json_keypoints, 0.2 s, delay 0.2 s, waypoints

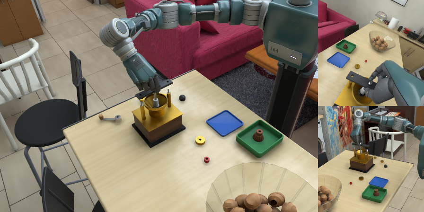R 569 -184 196, -26 2 -97, 13 99 -1, 9, tips 14 30 124, 15 64 125, 7 45 63, -10 43 56, -22 41 51. Camera 1013 424 796, -45 -59 -67, -76 65 -7
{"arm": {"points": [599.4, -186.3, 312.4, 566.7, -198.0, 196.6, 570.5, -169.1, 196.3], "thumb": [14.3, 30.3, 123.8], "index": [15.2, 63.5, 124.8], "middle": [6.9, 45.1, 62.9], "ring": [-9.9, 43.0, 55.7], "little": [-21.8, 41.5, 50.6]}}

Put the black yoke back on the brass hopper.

{"arm": {"points": [598.3, -187.0, 299.6, 567.0, -193.0, 183.4, 569.6, -173.2, 183.4], "thumb": [16.1, 47.6, 118.0], "index": [18.2, 45.0, 118.1], "middle": [6.8, 45.2, 63.0], "ring": [-10.0, 43.3, 55.5], "little": [-21.0, 40.5, 51.5]}}
